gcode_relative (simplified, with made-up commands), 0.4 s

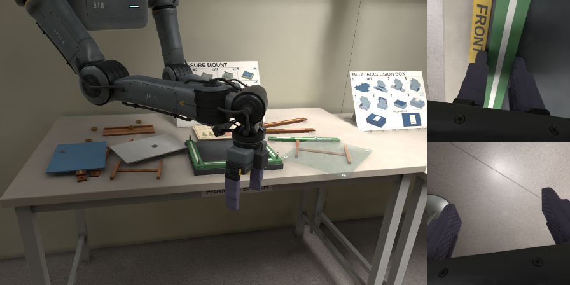R 609 -134 98, 1 0 -100, 5 100 0, 94. L 469 160 35, -2 -2 -100, -70 71 0, 27. Base. Camera 902 -735 485, -50 79 -37, 84 54 3

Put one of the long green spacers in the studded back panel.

T2 G91 G1 X-0.1 Y-0.3 Z-0.4 A0.2 B0.0 C0.0 S40.3
